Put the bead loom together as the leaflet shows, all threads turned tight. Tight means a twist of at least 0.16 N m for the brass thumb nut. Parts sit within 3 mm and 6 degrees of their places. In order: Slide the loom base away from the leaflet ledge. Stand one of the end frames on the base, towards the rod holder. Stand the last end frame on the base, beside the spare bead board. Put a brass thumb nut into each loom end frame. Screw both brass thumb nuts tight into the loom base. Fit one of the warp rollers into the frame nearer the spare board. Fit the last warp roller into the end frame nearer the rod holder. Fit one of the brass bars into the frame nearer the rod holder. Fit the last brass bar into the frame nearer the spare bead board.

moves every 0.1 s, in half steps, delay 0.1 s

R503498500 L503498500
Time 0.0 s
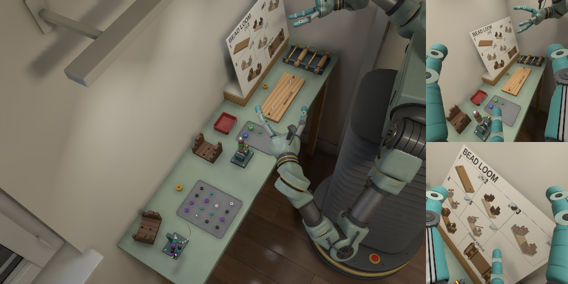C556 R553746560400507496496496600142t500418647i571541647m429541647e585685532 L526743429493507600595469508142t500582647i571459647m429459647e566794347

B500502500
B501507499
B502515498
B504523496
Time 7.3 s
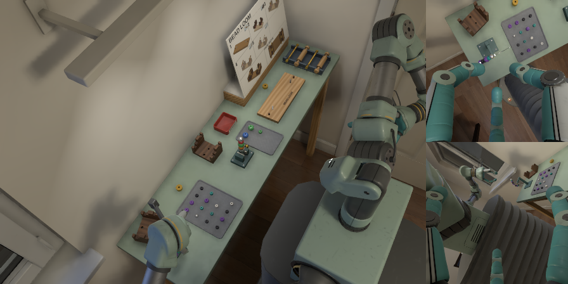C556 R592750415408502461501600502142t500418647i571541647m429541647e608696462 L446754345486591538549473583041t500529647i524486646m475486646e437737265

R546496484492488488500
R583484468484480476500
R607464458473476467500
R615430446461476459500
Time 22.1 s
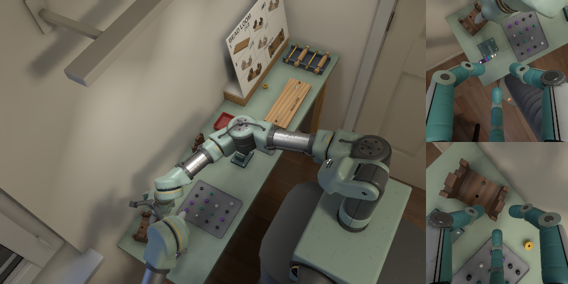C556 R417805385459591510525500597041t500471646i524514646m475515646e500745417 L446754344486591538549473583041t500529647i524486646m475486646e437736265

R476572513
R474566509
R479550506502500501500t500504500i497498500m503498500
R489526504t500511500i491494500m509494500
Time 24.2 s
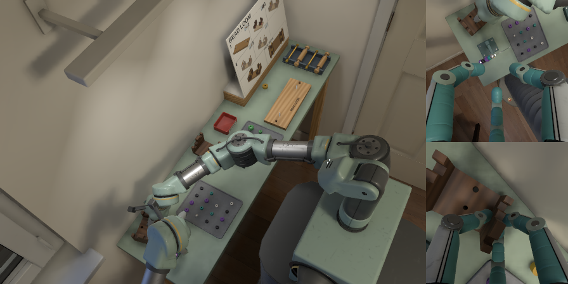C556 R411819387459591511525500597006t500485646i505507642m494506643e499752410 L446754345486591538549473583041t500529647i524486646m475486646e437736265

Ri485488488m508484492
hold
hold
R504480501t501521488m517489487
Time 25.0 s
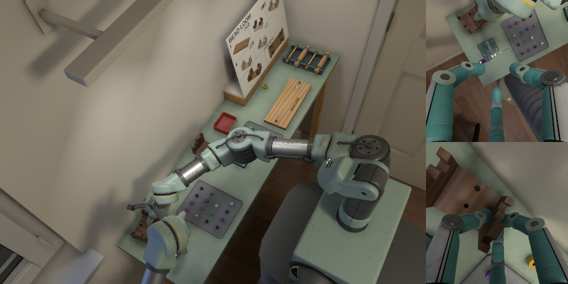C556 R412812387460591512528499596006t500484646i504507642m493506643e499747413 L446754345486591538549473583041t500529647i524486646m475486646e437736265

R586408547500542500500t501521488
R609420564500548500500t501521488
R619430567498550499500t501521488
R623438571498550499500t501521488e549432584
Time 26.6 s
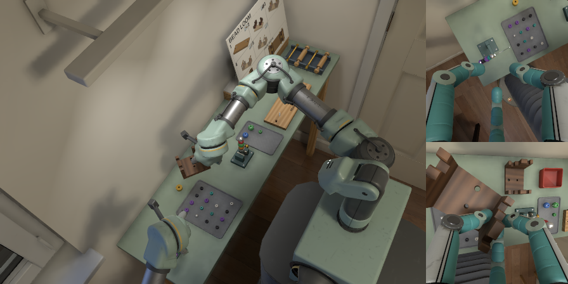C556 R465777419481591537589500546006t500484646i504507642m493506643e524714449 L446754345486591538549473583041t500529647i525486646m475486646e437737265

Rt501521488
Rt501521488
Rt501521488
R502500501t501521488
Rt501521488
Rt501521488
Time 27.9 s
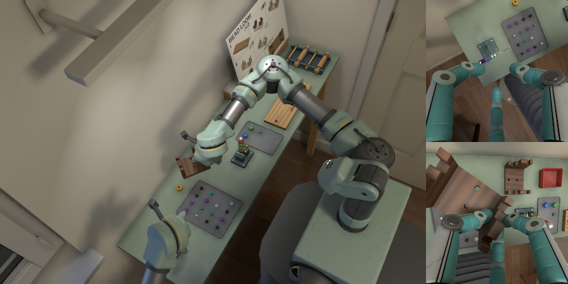C556 R466777420481591538589499545006t500484646i504507642m493506643e525714450 L446754346486591539549472582041t500529647i525486646m475486646e437737268

Rt501521488 B506463474
Rt501521488 B507452466
Rt501521488 B508442460
Rt501521488 B508436455
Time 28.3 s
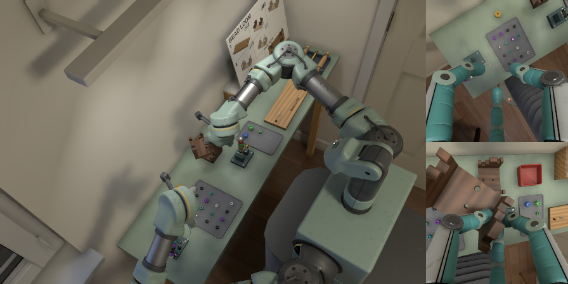C556 R482777446485591539593500537006t500484646i504507642m493506643e544714470 L456754373490591539557473578041t500529647i525486646m475486646e439736296

Rt501521488 B509431452
Rt501521488 B509431450
Rt501521488 B509432451
Rt501521488 B508436453
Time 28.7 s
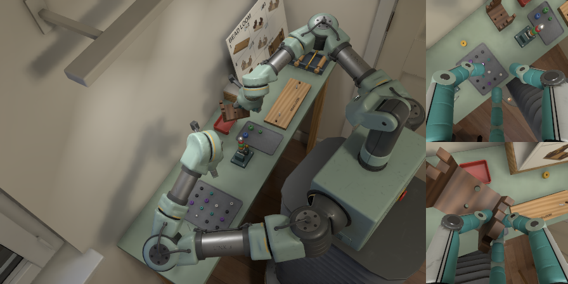C556 R511777480490591541597500524006t500484646i504507642m493506643e574714496 L475754412495591540567473570041t500529647i525486646m475486646e448737337

Rt501521488 B507441458
Rt501521488 B506450464
Rt501521488 B506461472
Rt501521488 B504473481
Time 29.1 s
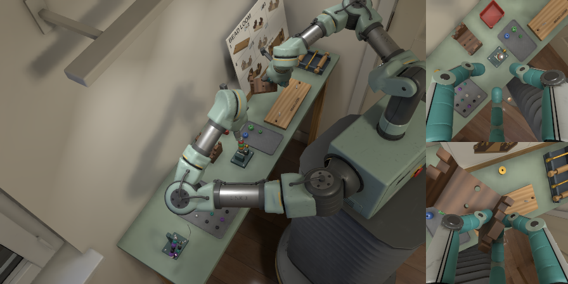C556 R537777505494591541599500514006t500484646i504507642m493506643e600714512 L494754440499592540574474562041t500529647i525486646m475486646e458737367

Rt501521488 B502486490
Rt501521488
Rt501521488
Rt501521488
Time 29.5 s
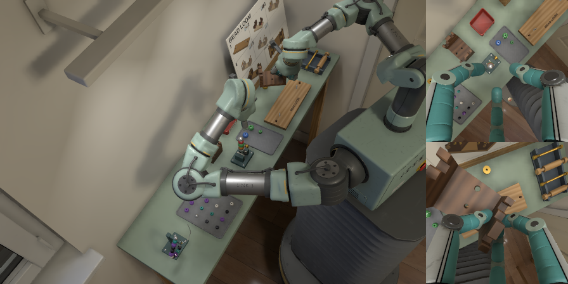C556 R540777507495591542599500513006t500484646i504507642m493506643e604714515 L496754443500591541574473561041t500529647i525486646m475486646e460737372

Rt501521488
Rt501521488
Rt501521488
Rt501521488
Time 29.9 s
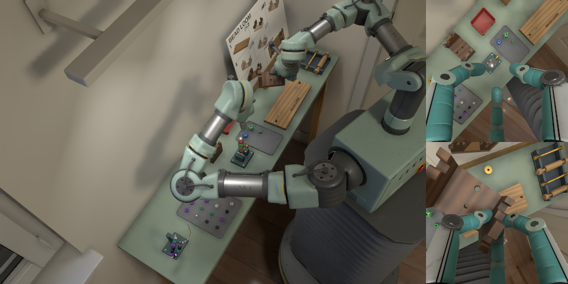C556 R540777508495591542599500512006t500484646i504507642m493506643e605714515 L496754444500591541575473561041t500529647i525486646m475486646e460737373

Rt501521488
Rt501521488
Rt501521488
Rt501521488
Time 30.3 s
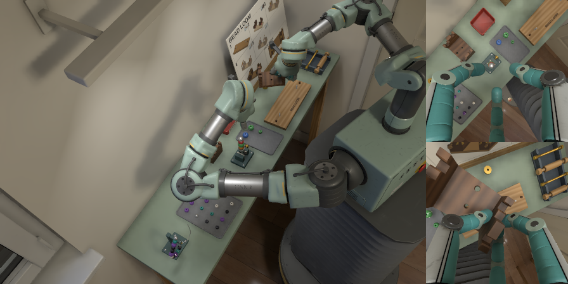C556 R540777507495591542599500513006t500484646i504507642m493506643e605714515 L496754444500591541574473561041t500529647i525486646m475486646e460737373

Rt501521488
R504500501500502500500t501521488 L507498495500496500500
R507508501499506502500t501521488 L516500485500488494500
R512520502500514503500t501521488 L526510470498474490500
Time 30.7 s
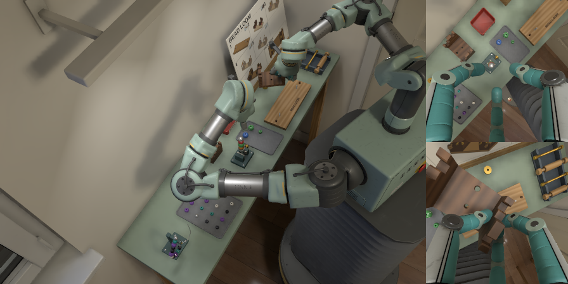C556 R540777507496591542599500512006t500484646i504507642m493506643e605714515 L497754443499591541573472563041t500529647i525486646m475486646e460737372

R519536506500526503500t501521488 L537530447493450489500
R526552509502538504500t501521488 L533558436488426492500e502508501
R535568514500548506500t501521488 L501588443488406498500e499500483
R538576517502554507500t501521488e502546504 L457608464493394499500e498500462
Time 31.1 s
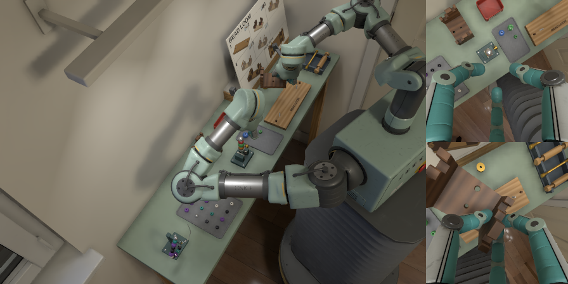C556 R544785509502591542600502493006t500484646i504507642m493506643e605720516 L501763434490593535545473585041t500529647i525486646m475486646e460738372

R538576520502554507500t501521488e503544505 L417612489502388491500e499518439
R534568516500548506500t501521488e499532502 L394608510513388479500e506550429
R528558511502540504500t501521488e497528500 L384600522520394464500
R522546508502532504500t501521488 L386592529522402450500
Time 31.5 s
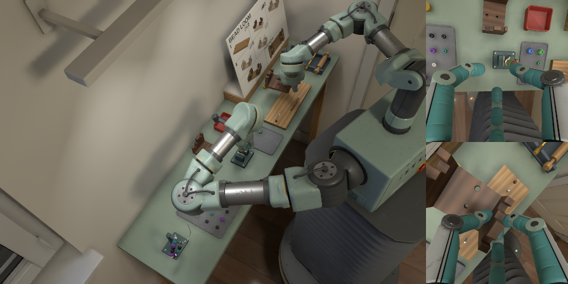C556 R550798512511591541593505465006t500484646i504507642m493506643e605726516 L485781434480594528483468593041t500529647i525486646m475486646e461744361

R515536505502526504500t501521488 L397580531519416432500
R510526503500520503500t501521488 L417568529515432424500
R509520502500516503500t501521488 L437558528511446425500
R507514501502510501500t501521488 L455550522506458437500
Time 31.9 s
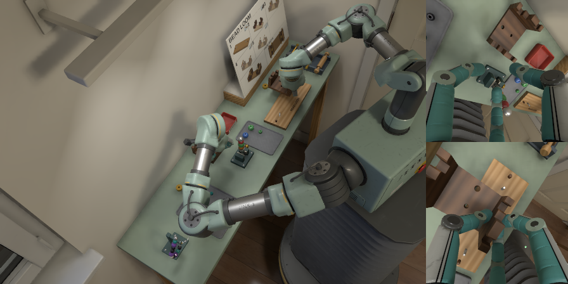C556 R551804513515591540588506452006t500484646i504507642m493506643e605730516 L470794439505595532434479572041t500529647i525486646m475486646e465758352

R506510500502508501500t501521488 L473542519501468453500
R504506501t501521488 L485532514499476467500
R503506500500504500500t501521488 L495524509498482480500
R503504500500504500500t501521488e494500498 L499516507499486489500
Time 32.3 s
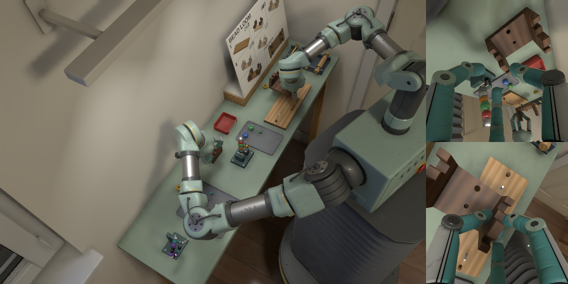C556 R552805513516590540586507449006t500484646i504507642m493506643e604732516 L466801442522591535420497560041t500529647i525486646m475486646e466763354

Rt501521488e494498498 L502512504498490493500
Rt501521488 L503508503498492496500
Rt501521488
Rt501521488
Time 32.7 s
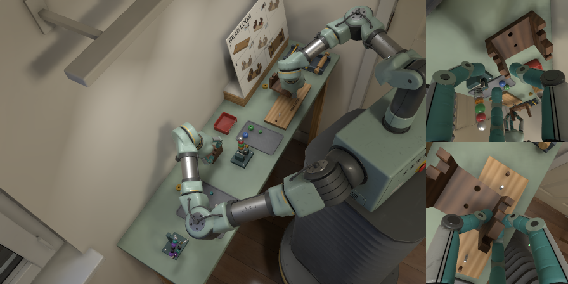C556 R552806513517590539585507448006t500484646i504507642m493506643e604731516 L466803442524591535417500556041t500529647i525486646m475486646e467764354

Rt501521488
Rt501521488
Rt501521488
Rt501521488
Rt501521488
Rt501521488 L503496500
Rt501521488 L504496501
Rt501521488
Rt501521488 L504496501
Rt501521488
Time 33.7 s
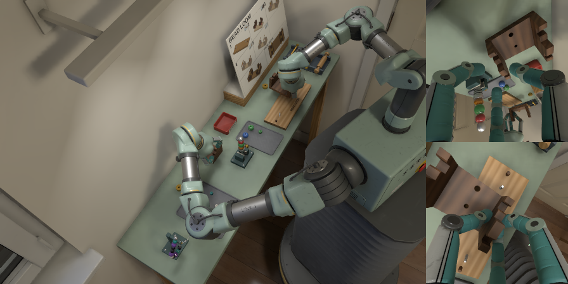C556 R552806513517590539585507448006t500484646i504507642m493506643e604731516 L466803443524591535417500556041t500529647i525486646m475486646e467764354

Rt501521488
Rt501521488
Rt501521488
R515496505499498502500t501521488 L507510504
R531498513497494500500t501521488 L511528509
R552498526496490499500t501521488 L518552518
